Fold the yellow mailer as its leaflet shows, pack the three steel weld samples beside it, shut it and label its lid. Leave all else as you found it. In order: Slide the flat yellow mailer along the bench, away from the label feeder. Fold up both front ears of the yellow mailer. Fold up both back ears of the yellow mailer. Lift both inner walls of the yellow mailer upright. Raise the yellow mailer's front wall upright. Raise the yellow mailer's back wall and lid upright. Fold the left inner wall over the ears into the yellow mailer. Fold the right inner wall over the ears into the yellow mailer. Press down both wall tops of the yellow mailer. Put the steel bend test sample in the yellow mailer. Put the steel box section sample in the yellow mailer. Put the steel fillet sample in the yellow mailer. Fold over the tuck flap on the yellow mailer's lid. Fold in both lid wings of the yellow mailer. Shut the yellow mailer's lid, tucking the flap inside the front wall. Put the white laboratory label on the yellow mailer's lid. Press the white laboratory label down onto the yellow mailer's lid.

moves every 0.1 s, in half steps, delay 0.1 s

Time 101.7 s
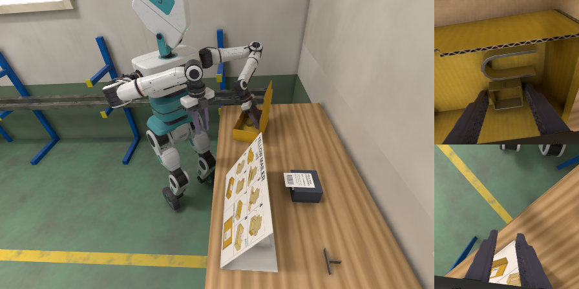C540 R473643442500600500579500561030e400592438 L549700526543589484535500594061e548616602

L498474501
L493446502
L486412505
L484386506500500500511
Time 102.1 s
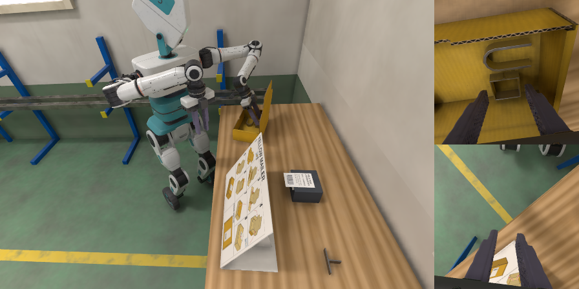C540 R473643442500600500579500561030e400592438 L548691526543589484535500594061e548615604

L488376505
L493374502e494456507
L498374501e494452500
L502378507
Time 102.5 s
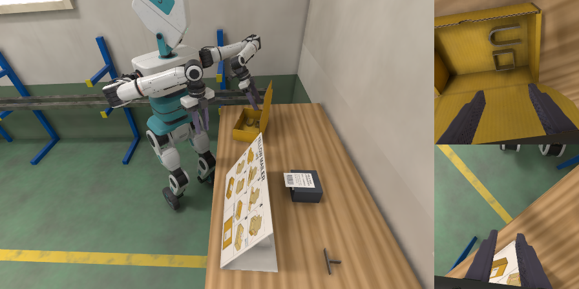C540 R473643442500600500579500561030e400592438 L546664527543589484535500594072e546607608

L514402536
L528430571
L539462600
L543488616
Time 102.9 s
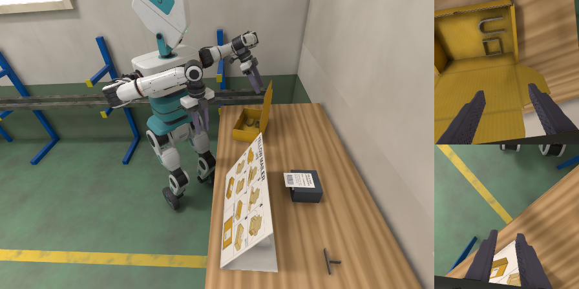C540 R473643442500600500579500561030e400592438 L550645538543589484535500594072e543604616

L544498620
L548496613
L561480584
L577464546
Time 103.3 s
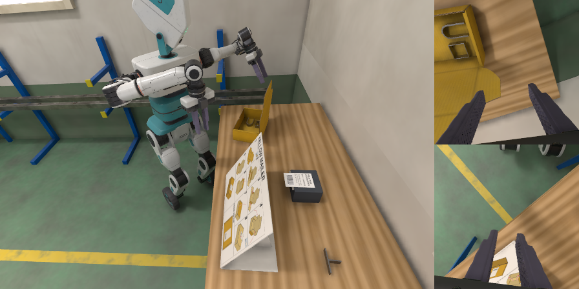C540 R473643443500600500579500561030e400592438 L560644562542589483535501594072e530620637

L588448495
L591436457
L590432438
L586436437
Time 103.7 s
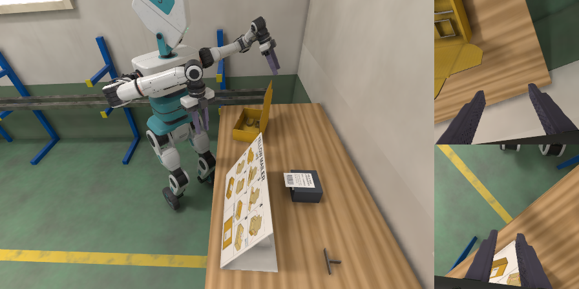C540 R473643442500600500579500561030e400592438 L578632560542590484535501594072e533616633

L566452453e528452445
L540470471
L519484488
L507496496
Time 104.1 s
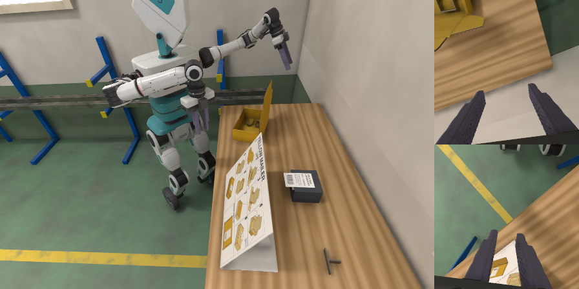C540 R473643442500600500579500561030e400592438 L590623552542590484535500594072e540605621

hold
hold
hold
hold
Le494490507
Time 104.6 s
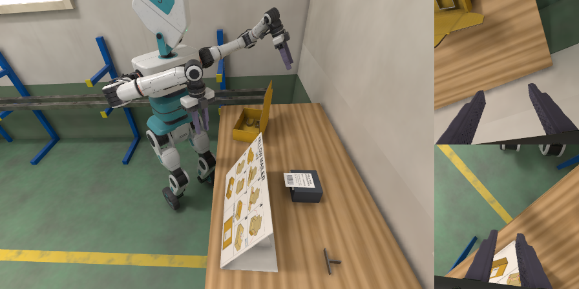C540 R473643442500600500579500561030e400592438 L590623552543589484535500594072e541605621

hold
Le495486505
Le492482508
hold
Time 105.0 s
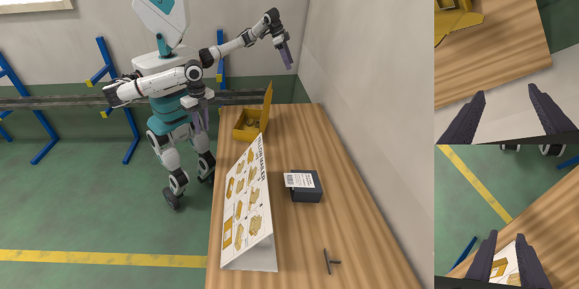C540 R473643442500600500579500561030e400592438 L590623552543589484535500594072e540603622

Le495488505
Le492482506
Le490480508
Le490482508
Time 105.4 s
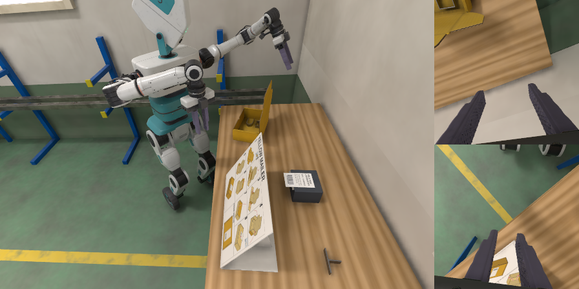C540 R473643442500600500579500561030e400592438 L590623552543589484535500594072e538600623

hold
hold
L500502500
hold
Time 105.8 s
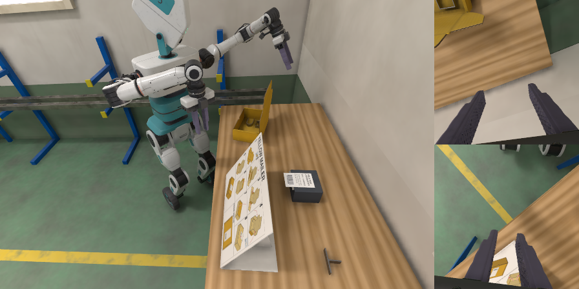C540 R473643442500600500579500561030e400592438 L590623552543589484535500594072e537597624

hold
hold
B500500497
B500500488
B500500475
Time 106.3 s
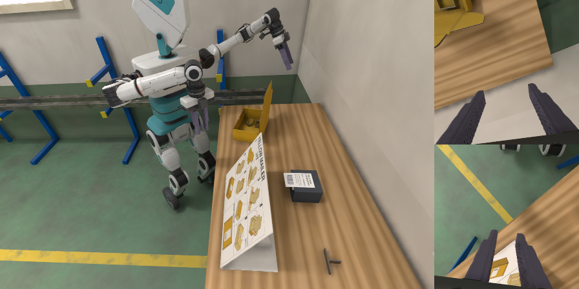C540 R473643442500600500579500561030e400592438 L590623550543589484535500594072e537597624

R499500498 L499500496 B500500463
B500500453
R498500500 B500500443
R498500500 B500500435
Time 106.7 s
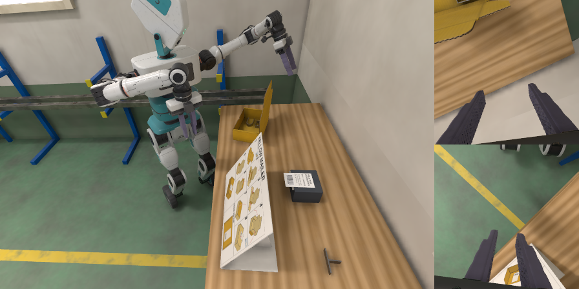C540 R458643436500600500586500551030e388592441 L588623529540589479546500589072e543597611

R498500500 L499498498 B500500429
B500500426
B500500424
L500500500 B500500424
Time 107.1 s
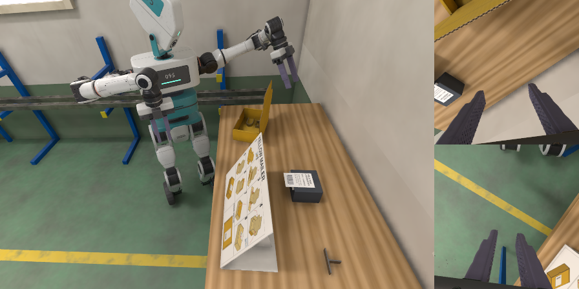C540 R431643430500600500595500531030e364592450 L578623493535589471564500576072e552597583

B500500426
B500500431
B500500437
B500500445
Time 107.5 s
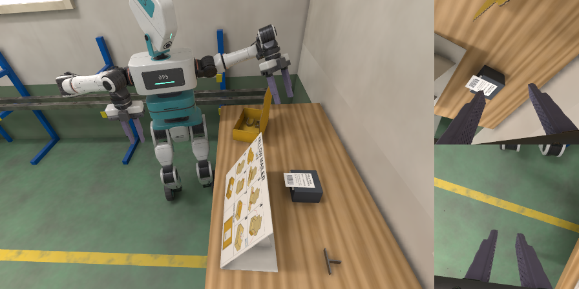C540 R403643431500600500600500510030e341592464 L560623459528589464579500561072e554597553

L501500502 B500500455
B500500466
R502500500 B500500477
L502500500 B500500489
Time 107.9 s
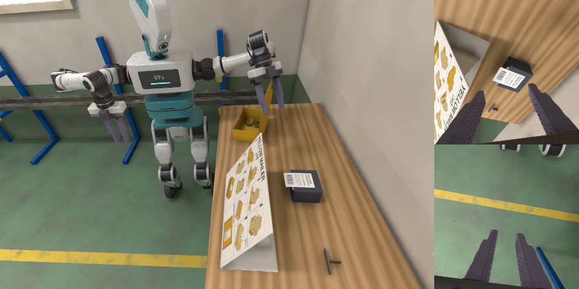C540 R387643434500600500600500497030e329592476 L547623442523589461587500550072e553597534

R502500499 L503500503 B503500498
B510500502
B519500503
B528500503
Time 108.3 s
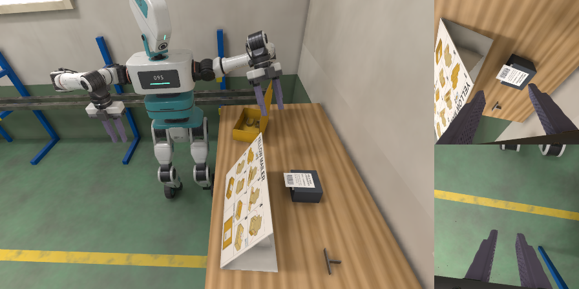C540 R387643431500600500600500496030e328592476 L547623440522589460587500549072e552597530

R500502498 L499502496 B536500503
B543500504
B549500505
B555500505
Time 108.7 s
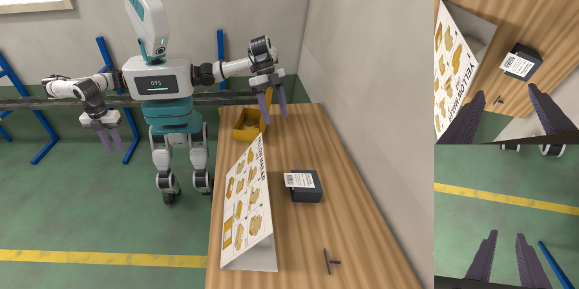C540 R388643414500600500600500497030e329592460 L548623424523589461586500550072e552597516

B560501506
B564501506
B567500507
B569500507
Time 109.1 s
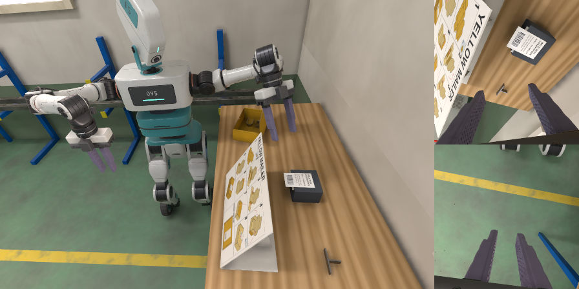C540 R390643387500600500600500499030e330592433 L550623400524589461585500552072e553597493

B570500507
B570501507
R500500500 B568501507
B566501506
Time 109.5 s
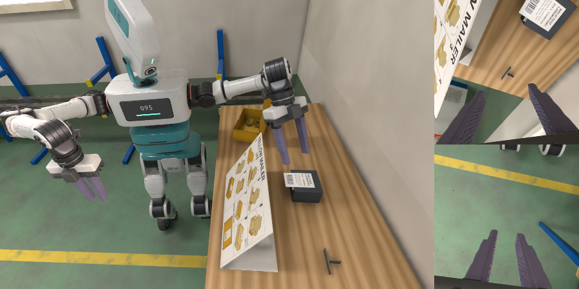C540 R394643356500600500600500501030e333592400 L553623372525589462584500554072e554597465

B563500506
B558500506
B553500506
B547500505
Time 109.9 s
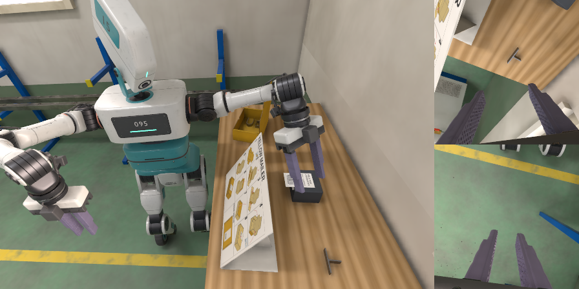C540 R397643328500600500600500503030e335592371 L556623347525589462583500555072e555597440

B540500504
B532500503
B525500502
B517500502
